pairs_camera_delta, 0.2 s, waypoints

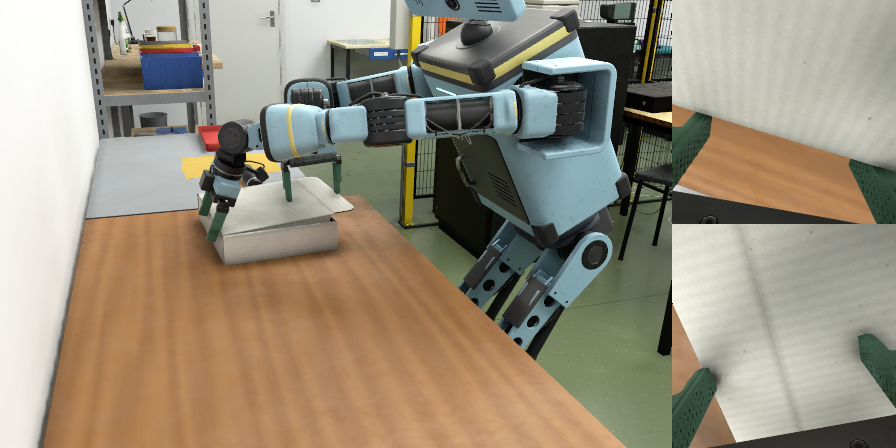R -54 -75 1530, 5 93 38, -94 17 -30, 108. L -279 -3 1425, -38 85 35, 31 48 -82, 104. Base. Camera 561, 0 -94 -35

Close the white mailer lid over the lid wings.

R: position x=-2 y=+7 z=+3 rotation rx=-1.5 ry=-1.4 rz=+3.7 grip=+1 | L: position x=+0 y=+1 z=+1 rotation rx=+0.2 ry=-0.7 rz=+0.5 grip=-1 | base forward=+0 left=+0 turn_left=+0.0
